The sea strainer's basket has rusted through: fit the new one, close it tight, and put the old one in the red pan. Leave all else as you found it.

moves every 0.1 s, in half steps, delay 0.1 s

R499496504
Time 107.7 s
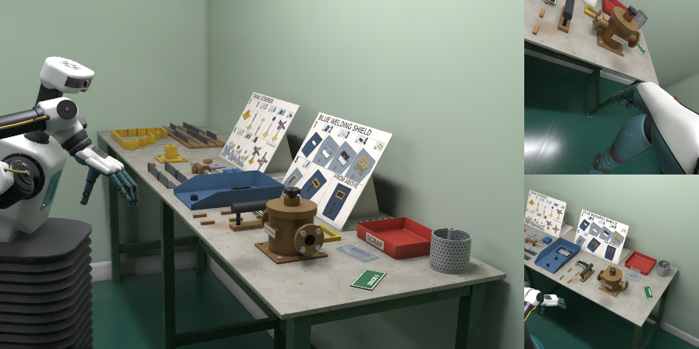C515 R409616613500600500600500496096t515488623i521606624m504606625r487607622l472604602e324577563

R498492502
R498484502e499496496
R496474503500500498500e498480498
R497464505e494460499
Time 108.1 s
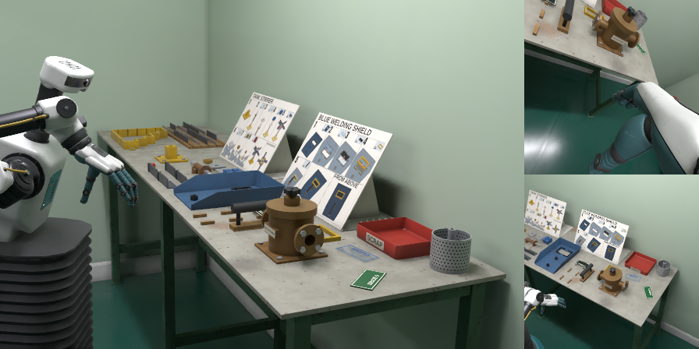C515 R409615613500600500600500496096t515488623i521606624m504606625r487607622l472604602e324577563

R497456505e494446501
R498448502e491432505
R498442502e487424510
R499440504500500498500e487426510
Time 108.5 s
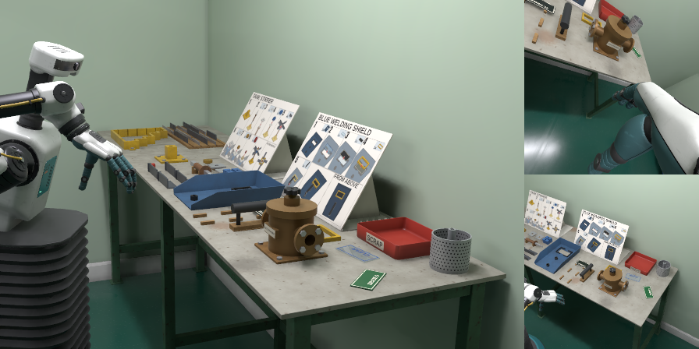C515 R409605613500600500600500496096t515488623i521606624m504606625r487607622l472604602e321565565

R499446504e491432507
R499452504e494438503
R500452502e495436505
R500448502e495434507
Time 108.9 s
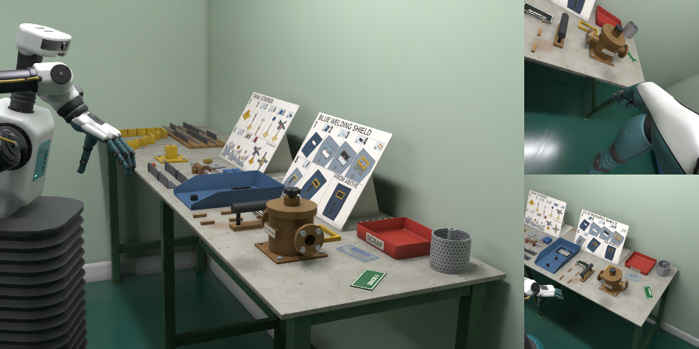C515 R408595613501600500600499496096t515488623i521606624m504606625r487607622l472604602e319549567

R498452502e497438505
R499452504e496440503
R499450504e497438505
R501448504e495436507
